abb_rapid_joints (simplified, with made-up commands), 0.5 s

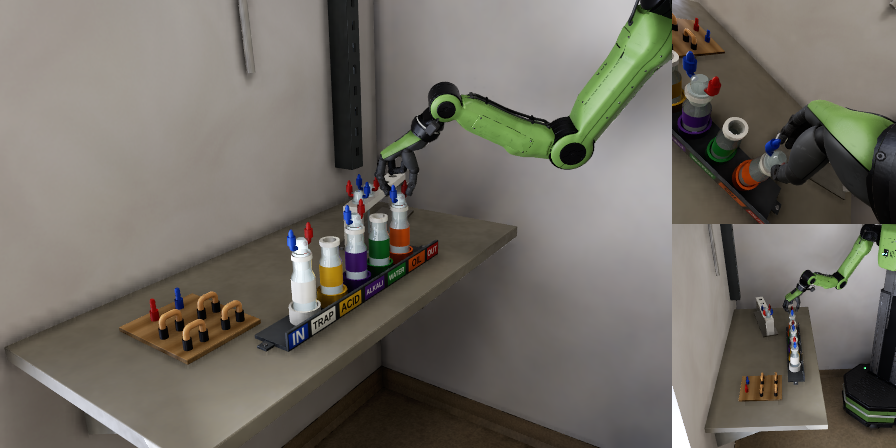R joints 20 19 97 -85 25, 568 -319 966, -3 -4 -100, 89 -46 -1, 33, tips 15 23 124, 23 70 125, 7 71 125, -10 41 64. Torso joints 811. Base. Camera 735 974 1344, -2 -94 -33, -100 3 -4
MoveAbsJ [20.1,18.5,96.7,-85.1,25.2], v10, fine, tool0;
g_MoveTo 32.6;
Set_thumb [14.5,22.8,124.2];
Set_index [23.3,70.1,125.3];
Set_middle [6.7,70.6,124.7];
Set_ring [-10.0,41.0,64.1];
Set_torso [810.9];
Set_base [0.0,0.0,0.0];

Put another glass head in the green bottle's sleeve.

MoveAbsJ [23.3,23.8,99.4,-93.3,38.2], v150, fine, tool0;
g_MoveTo 51.6;
Set_thumb [14.5,13.7,124.2];
Set_index [23.3,80.1,125.3];
Set_middle [6.7,80.6,125.7];
Set_ring [-10.0,40.6,65.8];
Set_base [-0.1,0.0,0.0];
